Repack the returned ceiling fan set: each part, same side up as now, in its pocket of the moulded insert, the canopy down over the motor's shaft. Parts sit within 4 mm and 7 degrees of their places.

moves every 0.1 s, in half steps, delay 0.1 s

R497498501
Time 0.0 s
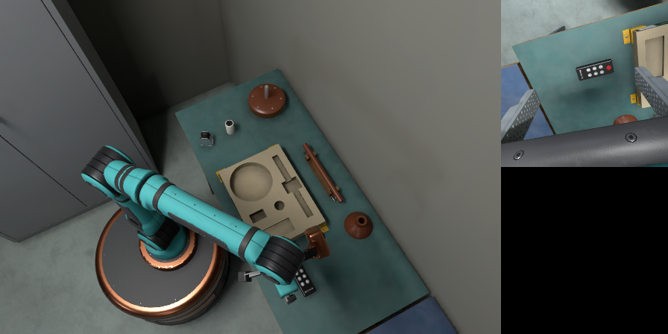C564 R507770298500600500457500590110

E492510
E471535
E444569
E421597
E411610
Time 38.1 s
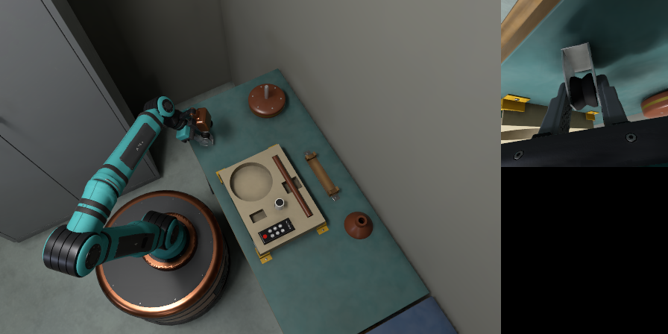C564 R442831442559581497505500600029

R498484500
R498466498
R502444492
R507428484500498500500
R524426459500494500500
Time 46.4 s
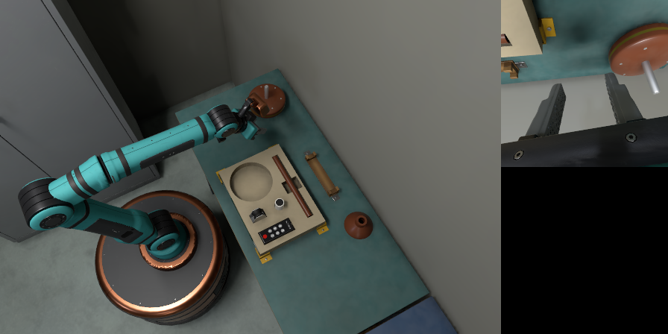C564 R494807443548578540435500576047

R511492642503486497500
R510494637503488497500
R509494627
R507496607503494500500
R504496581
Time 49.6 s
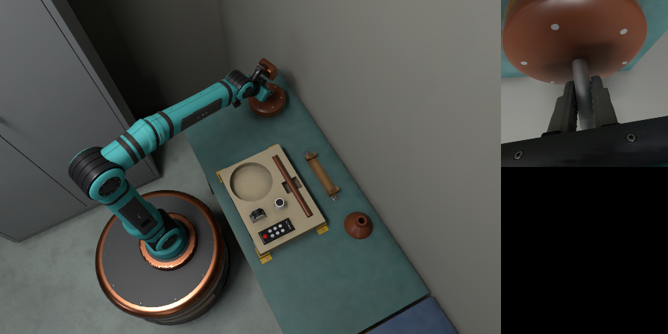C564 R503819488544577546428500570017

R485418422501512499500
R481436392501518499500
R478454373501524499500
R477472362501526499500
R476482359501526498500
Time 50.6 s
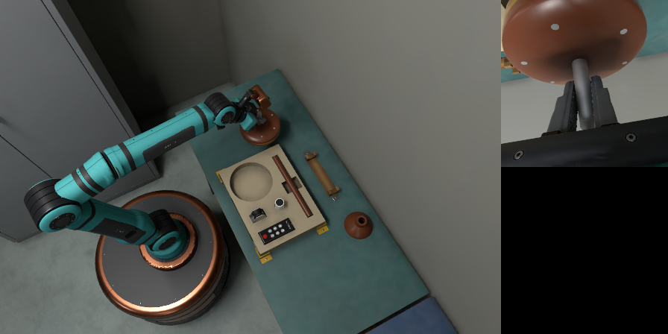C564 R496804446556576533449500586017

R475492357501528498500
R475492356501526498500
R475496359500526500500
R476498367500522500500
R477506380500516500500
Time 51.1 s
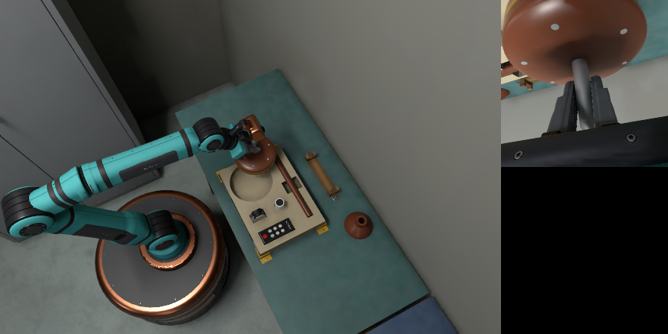C564 R491804414561576521468500595017

R482512409
R486514438
R492510467
hold
R496496493
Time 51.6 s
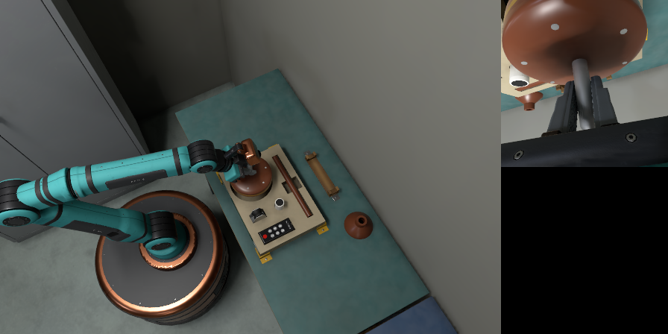C564 R488807396562577517474500597017

hold
hold
hold
R498494499
R498500499
R496504499
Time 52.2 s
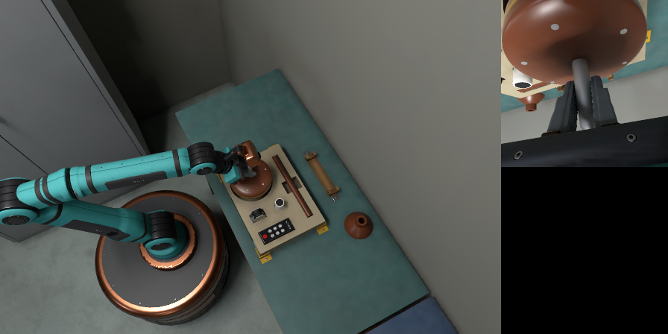C564 R488808396562577517475500597017

R496506499
R496506499
R496506499
R496506499498502499500
R496506499
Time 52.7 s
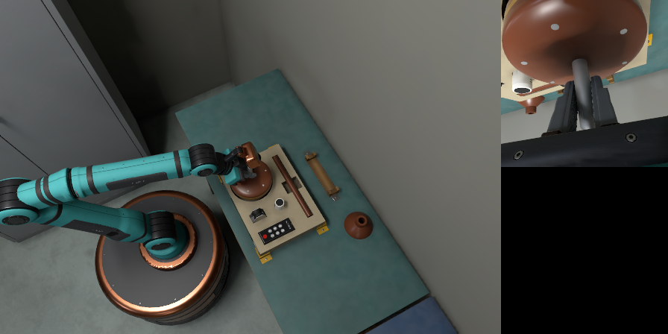C564 R488811396562577517475500597017

R496506499
R497506497
R497506497
R497506497
R496506499
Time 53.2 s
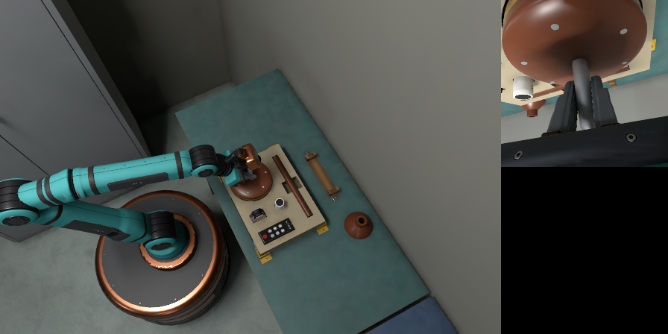C564 R488814396562577515475500597017

R496506499
R496506499
R496508499
R496508499
R496506499
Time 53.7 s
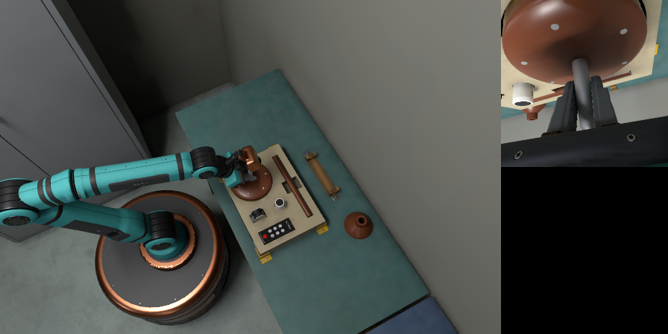C564 R488817396562577515475500597017

R498504500
R496502499
R498502500500500500500
hold
hold
hold
R498492500
hold
hold
hold
R496492499
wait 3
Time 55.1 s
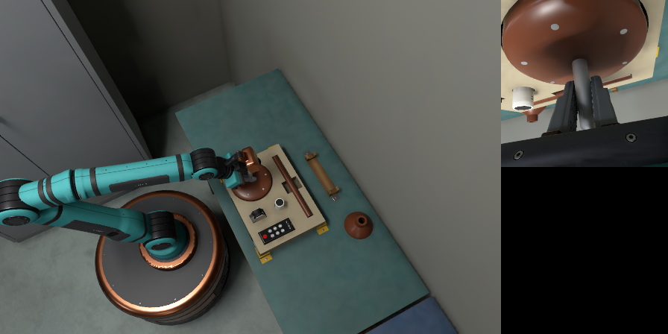C564 R488818396562577516476500597017

R498498500500500500540
R500498500500500500540
R498500500500500500540
R500502500500500500520
hold
hold
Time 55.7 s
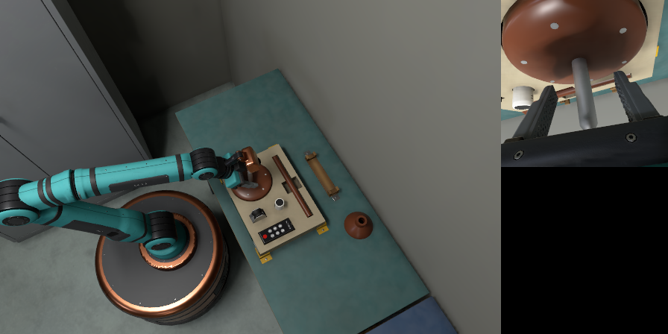C564 R488818396563576516476500597066

R499498498
R493488496
R486474497
R477450494
R471432491
R481430487
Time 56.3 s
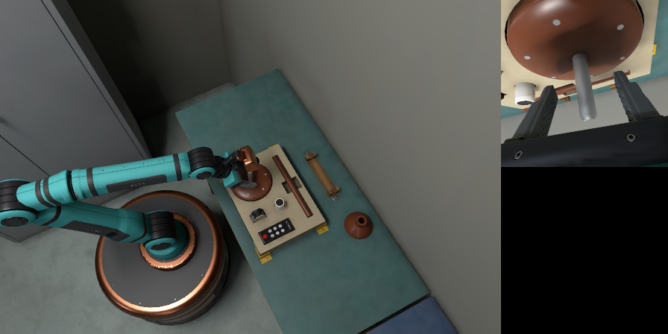C564 R486815395563576516476500597066

R501438482
R538460472
R574476461500504500500
R605496452500510500500
R623508446500514498500
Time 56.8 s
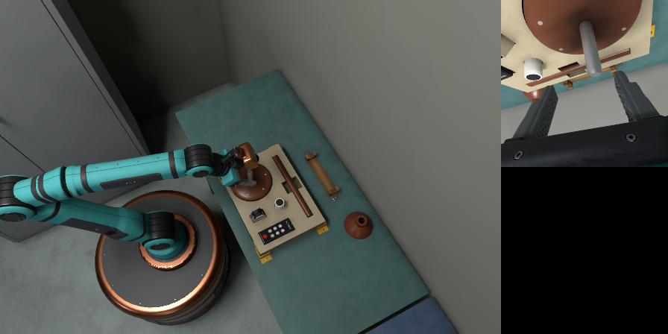C564 R489804391563576516476500597066

R632518445499516498500
R636522445498516498500
R637524444498516498500
R637522444501516496500
R635524445501518496500
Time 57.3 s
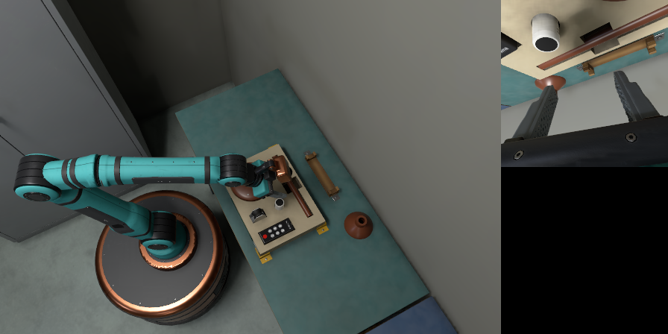C564 R515807380564576509486500599066

R636522444500518496500
R636522445498518496500
R636522445498516496500
R635524446498516496500
R633522447500516496500
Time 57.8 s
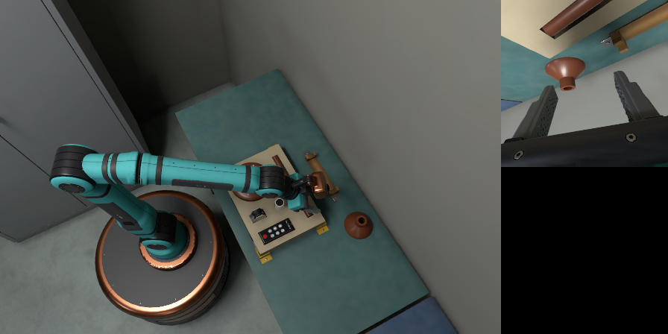C564 R544812368566575502498500600066

R626520450500514498500
R613518458500510498500
R589514466
R561508477
R533502488
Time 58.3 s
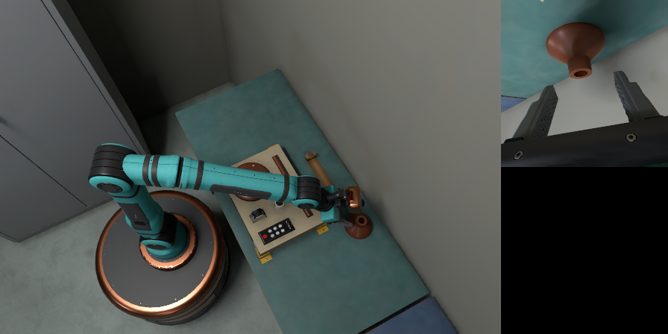C564 R569817358566575496506500600066

hold
hold
R498498500
hold
hold
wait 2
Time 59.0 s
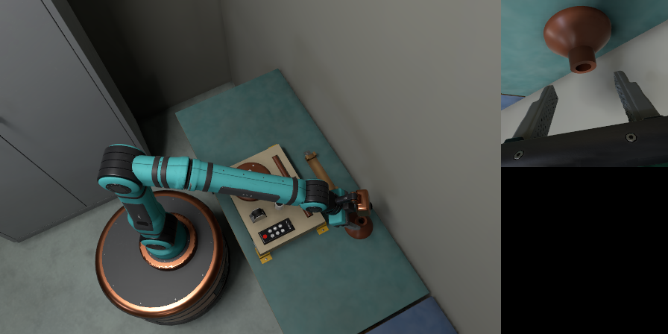C564 R574818357567574496507500600066

R496496502
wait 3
R504508502
R512518501
R522534499
R528542498
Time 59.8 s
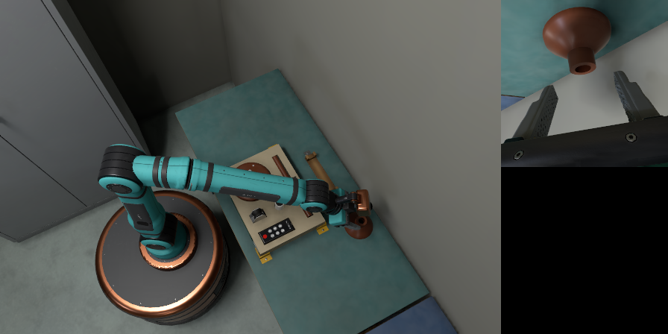C564 R574819357567574496507500600066

R526540498500500498500
R520534499
R514526499
R512518499
R506510500
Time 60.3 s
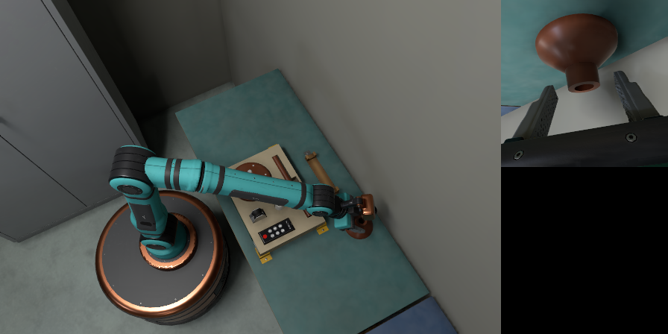C564 R580827356567574496507500600066

hold
hold
hold
R498498502500500500460
R498498502500500500460
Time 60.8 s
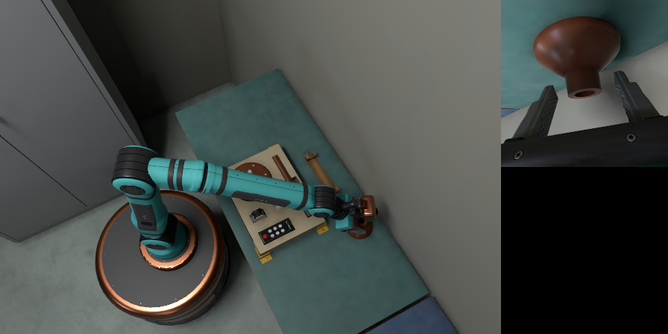C564 R581829356567574496507500600066

R498498502500500500460
R498496500500500500460
R498496500500500500490
R498496500500500500490
R498494500500500500490
R498482500
R498464500
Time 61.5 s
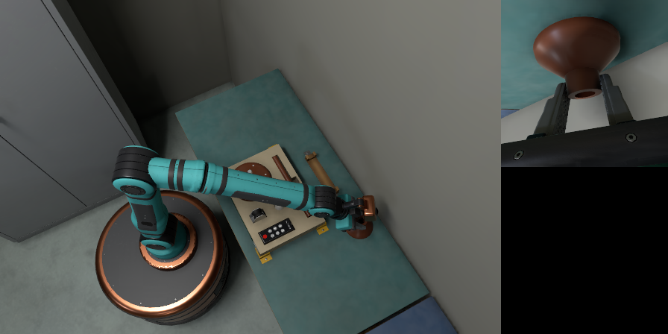C564 R581829356567574496507500600036

R496436502
R496416502
R494406502500498498500
R486408505500496498500
R463418516500494498500
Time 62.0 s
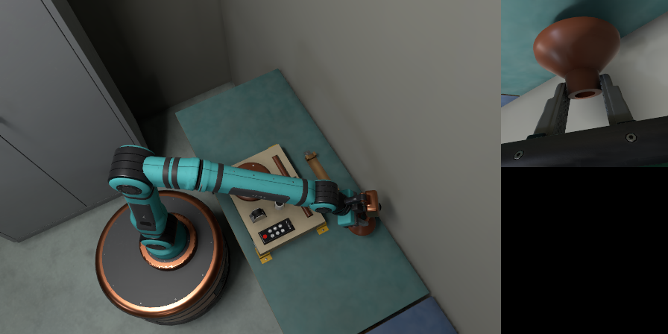C564 R581817357567574496506500600036

R435428528500492500500
R406438541500490500500
R386448548500488500500
R375458553500486500500
R370464553500486500500
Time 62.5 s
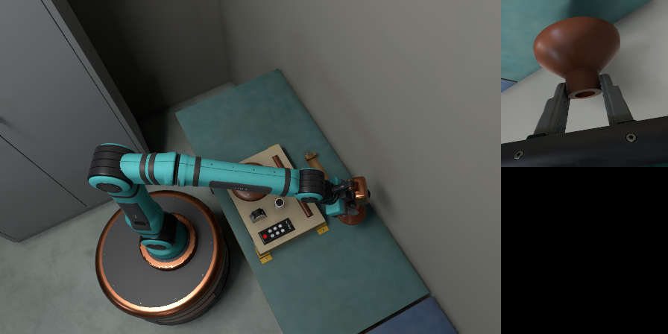C564 R570804361568574499501500600036

R367470554500486500500
R366472555500486502500
R367472555500486502500
R368472554500486502500
R366472556500486500500
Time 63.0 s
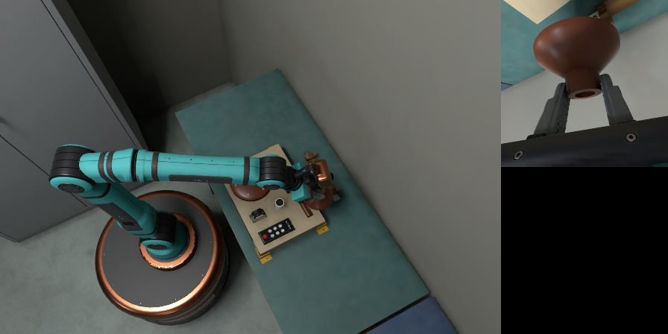C564 R541796373568573506491501600036

R367472555502488500500
R366472555502488500500
R366472555502486502500
R367476555500486502500
R368482553500488502500
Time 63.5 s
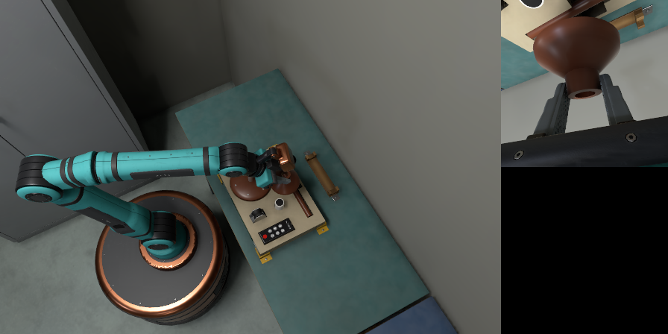C564 R513791385567573512482500598036

R378494548500490500500
R392508541
R423522531
R452528519
R477522509
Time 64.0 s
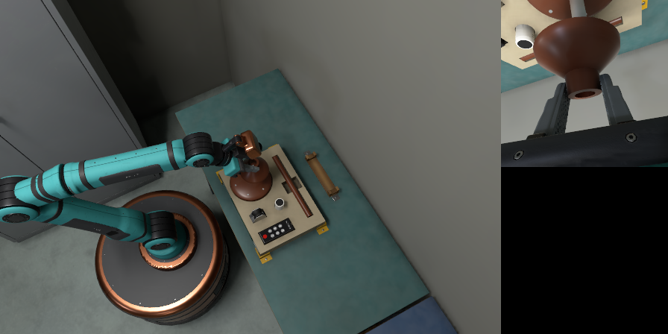C564 R489791394566573516476501597036

hold
hold
R500500500
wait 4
R502498499
hold
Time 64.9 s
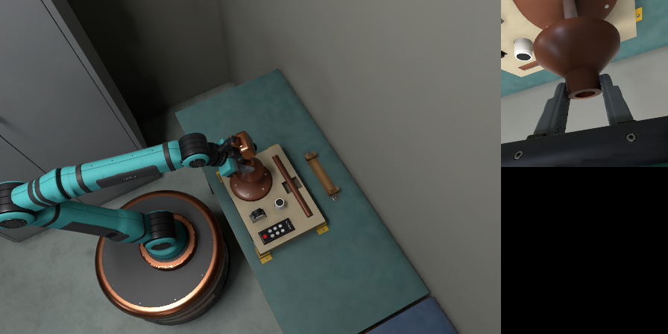C564 R487794396566574516475500597036

hold
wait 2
R499504498
R499510498
R499516498
R499518498
